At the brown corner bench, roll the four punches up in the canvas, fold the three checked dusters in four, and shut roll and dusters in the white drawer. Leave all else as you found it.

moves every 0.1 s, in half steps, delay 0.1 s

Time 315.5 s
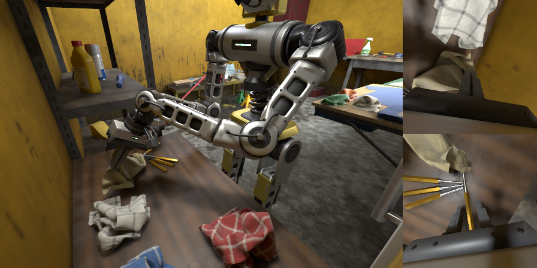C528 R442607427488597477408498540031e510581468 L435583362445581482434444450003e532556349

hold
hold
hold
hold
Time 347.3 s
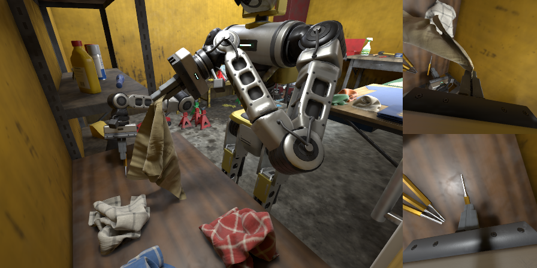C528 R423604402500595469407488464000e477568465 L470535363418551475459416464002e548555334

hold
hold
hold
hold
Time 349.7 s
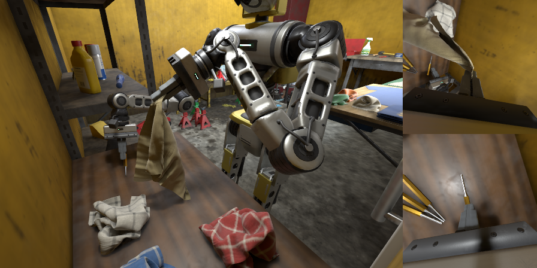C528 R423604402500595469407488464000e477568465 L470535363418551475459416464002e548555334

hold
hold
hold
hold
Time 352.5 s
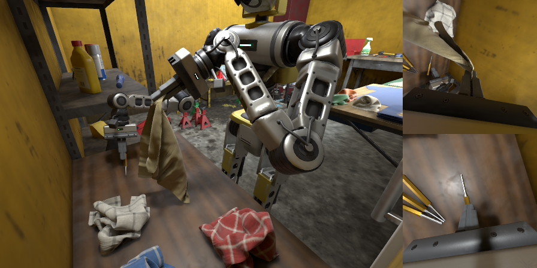C528 R423604402500595469407488464000e477568465 L470535363418551475459416464002e548555334

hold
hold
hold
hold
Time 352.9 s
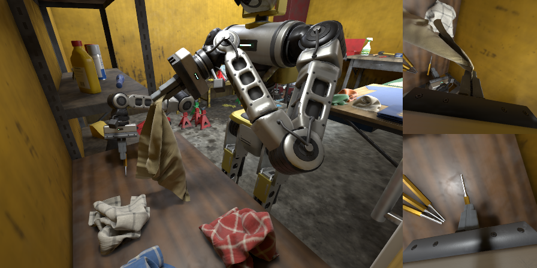C528 R423604402500595469407488464000e477568465 L470535363418551475459416464002e548555334

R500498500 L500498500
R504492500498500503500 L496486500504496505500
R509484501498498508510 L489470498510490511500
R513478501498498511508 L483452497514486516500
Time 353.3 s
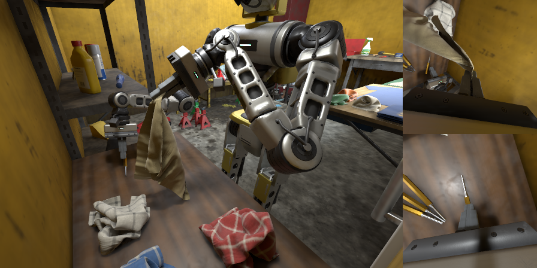C528 R424603402498595468408486464000e477568465 L470533363417550475462416461002e547555334

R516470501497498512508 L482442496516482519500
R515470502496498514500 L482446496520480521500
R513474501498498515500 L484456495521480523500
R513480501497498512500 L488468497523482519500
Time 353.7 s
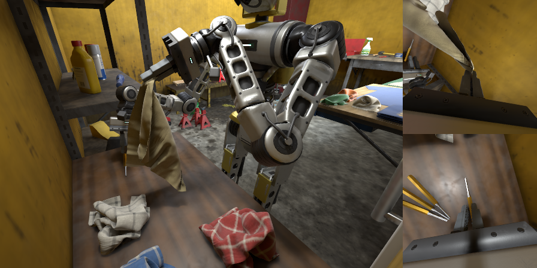C528 R427597402489593465410476463010e481571468 L466522362414541469481419445002e539553338

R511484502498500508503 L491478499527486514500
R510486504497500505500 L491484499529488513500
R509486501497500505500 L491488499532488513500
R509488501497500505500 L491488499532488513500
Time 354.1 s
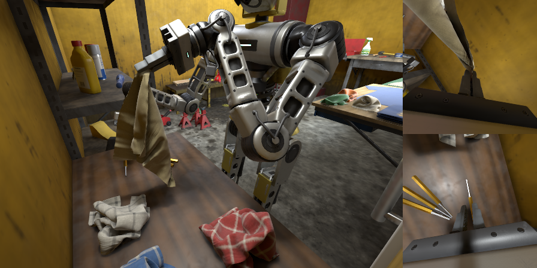C528 R430593403484592463412470463013e483573471 L464517362413538468496431428002e535554343

R509490501497500505504 L493490500530488512500
R508490502497500505500 L493490500530488512500
R508490502497498505500 L494490499529488513500
R508492502497498505500 L494492499529488513500
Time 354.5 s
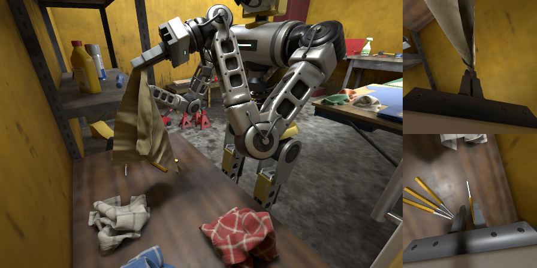C528 R431591403480590461414465464017e485574472 L462514362413537469509450414002e532556350

R506492501497500505503 L496492500532488513500
R506492501498500503500 L494492501532488513500
R506492501498500503500 L496492500530488512500
R505492503497500505500 L496494500530488512500
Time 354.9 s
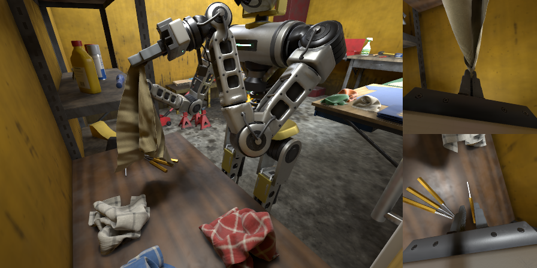C528 R433589404477588459415461464020e487575474 L461513362412536470522476406002e529559358

R505492503497500505503 L496496500532488513500
R506492501497500505500 L496496500532488513500
R506494501497500505500 L496496500530488512500
R506494501497500505500 L497496501529488513500
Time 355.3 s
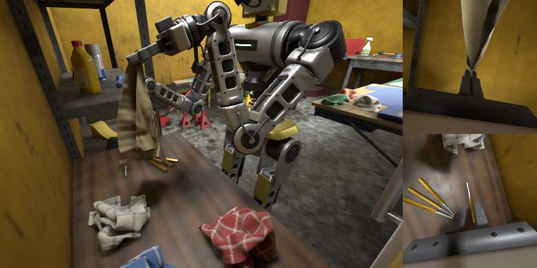C528 R434587404474586457417457465023e488576475 L460512362411535470531499405002e528560363

R506492501497500505503 L497496501529488513500
R506492501497500505500 L497498501530488512500
R506492501497500505500 L497500501530490512500
R508492502498500503500 L499500502533490511500e498504518
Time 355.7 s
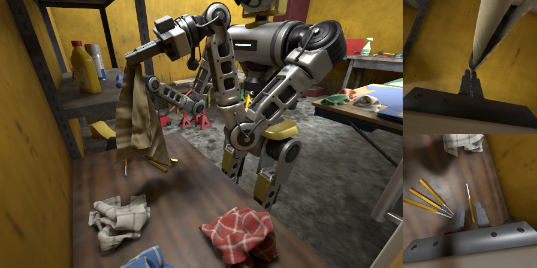C528 R436585404470584455418453466026e490577477 L459511362411534471538523411002e527562370

R509492501498500503500 L499500502533488511500e499500502
R507494500498500503500 L499500502531490510500e500498496
R507494500497500505503 L499500502531490510500e501498494
R508492502 L499500502531490510500e501498494
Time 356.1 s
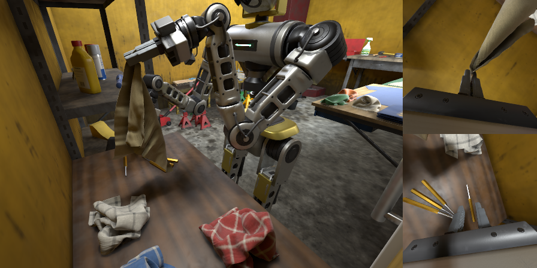C528 R437584404467582453420449467029e493577478 L459511362410534472543550425002e527562372

R508492502498500503500 L499500502531490510500e501500494
R506492501496500502500 L497500501533490511500e500500496
R507494500496500502500 L497500501533490511500e499500497
R509494501497500505500 L499500502531490510500
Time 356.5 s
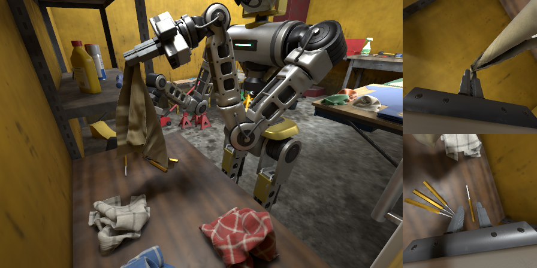C528 R439582405466580452421447468029e494578479 L458511363410534473543568441002e528562371

R509494501497500505503 L499500502531490510500e499500509
R507492500498500503500 L499500502531490510500e501500498
R507492500498500503500 L499500502531490510500e501500494
R507494500498500503500 L499500502533490511500e502500497
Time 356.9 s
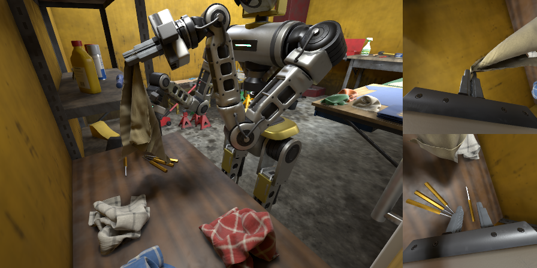C528 R441580405463578450423444469032e495579480 L458511363409533474541583463002e527562372

R509494501498500503500 L499498502533490511500e502500497
R509494501497500505500 L499500502531490510500e503500495
R507494500495500504503 L499500502531490510500e502500497
R506494501496500502500 L500500500531488510500
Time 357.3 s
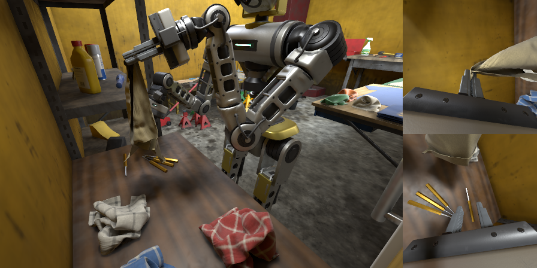C528 R442579405461576448425441471032e497579482 L458511363409532475536592488002e528562371

R506494501498500503500 L500500500531490510500e501502510
R506496501 L499500502526492507500e501500498
R506498499499500502500 L500500500518494504500
L500500500510496504500e500502500
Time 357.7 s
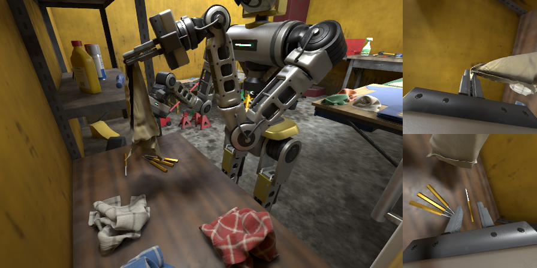C528 R444578405459574447426439472035e499579483 L458511363409532475531595510002e528563372

hold
hold
R500498500
hold
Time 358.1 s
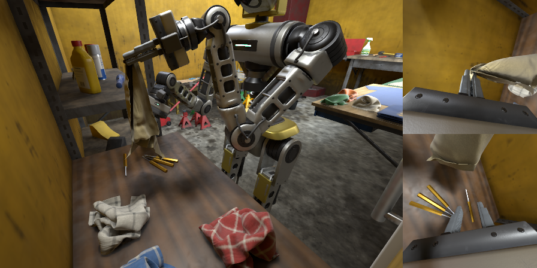C528 R444578405459574447426439472035e499580483 L458511363408532475529595513002e528563372

hold
hold
hold
hold
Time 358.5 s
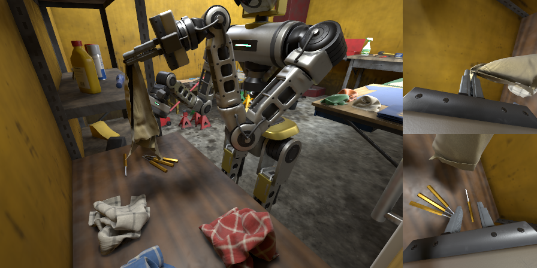C528 R444578405459574447426439472035e499580483 L458511363408532475529595513002e528563372

hold
hold
hold
hold
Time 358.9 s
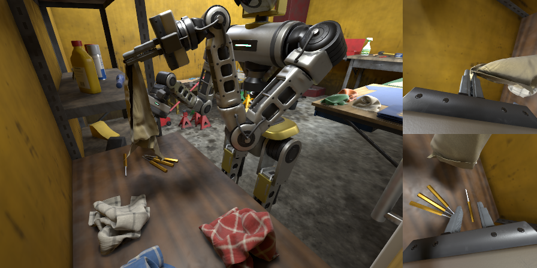C528 R444578405459574447426439472035e499580483 L458511363408532475529595513002e528563372

hold
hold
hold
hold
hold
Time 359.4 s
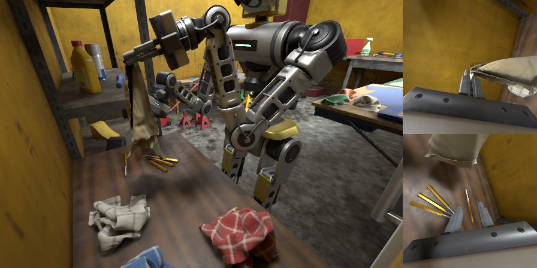C528 R444578405459574447426439472035e499580483 L458511363408532475529595513002e528563372

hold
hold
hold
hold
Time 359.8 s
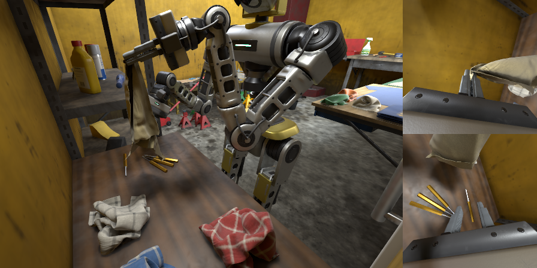C528 R444578405459574447426439472035e499580483 L458511363408532475529595513002e528563372

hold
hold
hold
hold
R502500501503496507500 L496502502504498500500e502500497
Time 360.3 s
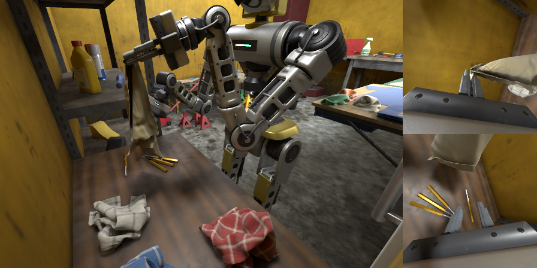C528 R444578405459574447426439472035e499580483 L458511363408532475529595513002e528563372

R503498499507490511500 L493502503508496502500e502500492
R506496499510486518500 L491504504511496505500e504500490
R507492497514482523500 L488506504516494505500e502502501
R508492498515480526500 L487506506516492505500e500502512
